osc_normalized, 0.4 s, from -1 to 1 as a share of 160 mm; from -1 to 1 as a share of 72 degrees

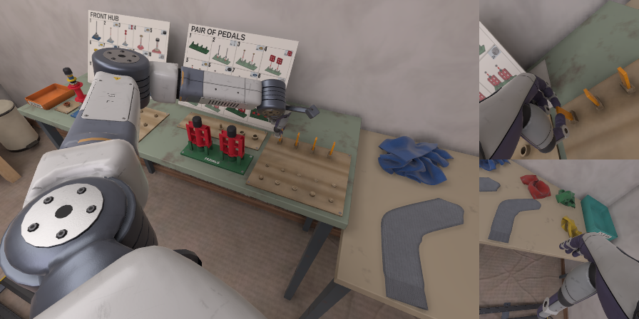R 425 -440 254, 0 0 -100, 100 0 0, 96, tips 15 -12 123, 21 106 124, 4 106 125, -13 107 122, -28 104 102. L 610 411 43, 5 2 -100, -91 -42 -6, 3, tips 18 -34 106, 18 -59 108, 7 -44 69, -10 -40 61, -21 -39 55. Base. Head 47 46. Camera 105 59 535, 47 51 -72, 74 -68 0

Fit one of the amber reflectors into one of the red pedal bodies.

[0.000, 0.000, 0.000, 0.000, 0.000, 0.000, -1.00, 0.000, 0.000, 0.000, 0.000, 0.000, 0.000, 0.000, 0.000, 0.000, 0.000, 0.000, 0.000, 0.000, 0.000, 0.000, -0.035, 0.015, 0.139, 0.000, 0.000, 0.000, 1.00, 0.000, 0.000, 0.000, 0.000, 0.000, 0.000, 0.000, -0.007, -0.007, -0.005, -0.007, -0.005, -0.002, -0.006, -0.007, 0.000, 0.000, 0.000, 0.000, 0.000]
